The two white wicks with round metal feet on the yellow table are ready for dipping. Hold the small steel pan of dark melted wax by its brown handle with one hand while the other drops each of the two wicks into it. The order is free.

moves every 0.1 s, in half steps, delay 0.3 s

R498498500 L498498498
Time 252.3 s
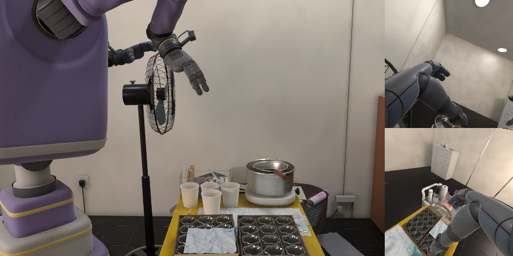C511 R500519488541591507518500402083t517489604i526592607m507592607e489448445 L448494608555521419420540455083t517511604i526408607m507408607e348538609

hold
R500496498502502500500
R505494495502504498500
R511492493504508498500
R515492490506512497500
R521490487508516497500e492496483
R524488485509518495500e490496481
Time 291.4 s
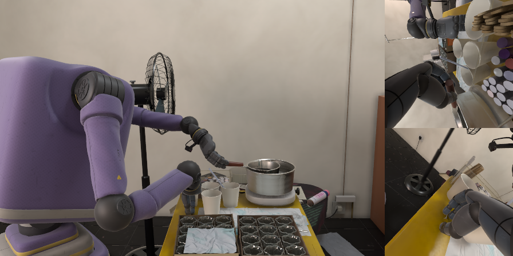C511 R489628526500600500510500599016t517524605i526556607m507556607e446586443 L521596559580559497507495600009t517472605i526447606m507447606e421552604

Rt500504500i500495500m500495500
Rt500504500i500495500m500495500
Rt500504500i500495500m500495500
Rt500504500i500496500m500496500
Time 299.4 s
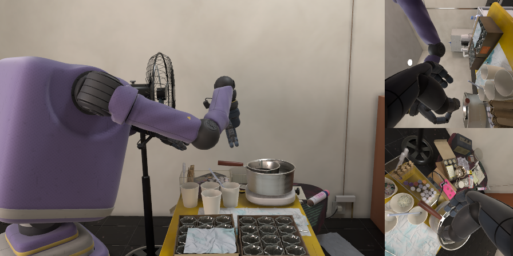C511 R531576560514580442517556581035t516515605i526565607m507565607e502555503 L484579559582558498473542587036t517486605i526434606m507434606e386579624

hold
hold
R498498498
L500498498
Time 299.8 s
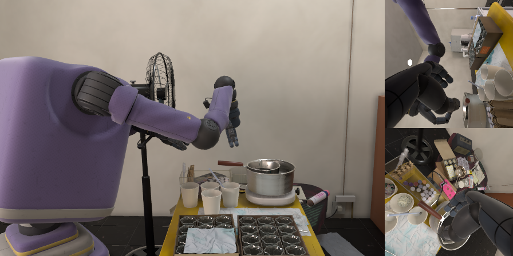C511 R531575560514580442517556581035t516515605i526565607m507565607e502555503 L484579559582558498473542587036t517486605i526434606m507434606e386579624

hold
R498498500
hold
R496502500
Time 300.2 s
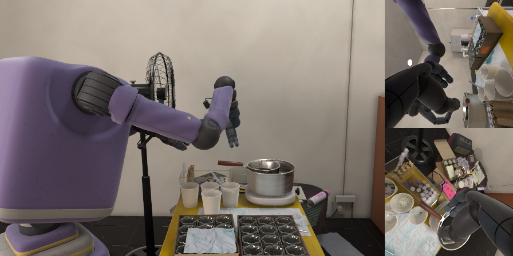C511 R531576560514580442516556581035t516515605i526565607m507565607e502555503 L484580559582558498473542587036t517486605i526434606m507434606e386579624

R490526501500498500500
R484552502
R484560500498498500500
R485552496t500501500
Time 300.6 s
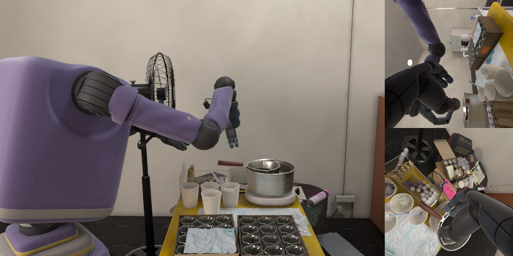C511 R530578561515580442516555582035t516515605i526565607m507565607e501556502 L484580559582558498473542587036t517486605i526434606m507434606e386579624

R489540493500498500500
R495532489i500499500m500499500
R498528484t500504500i500496499m500498499
R498524482t500501500i500499500m500499500
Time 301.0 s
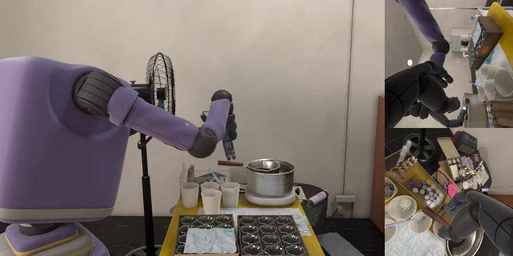C511 R528589560515580442515556581034t516515605i526565607m507565607e499561501 L484580559582558498473542587036t517486605i526434606m507434606e386579624

R497512490t500504499i500497499m500498499
R498502496t501500500i500499500m500499500
Rt500503500i500497500
Ri500496500m500496500
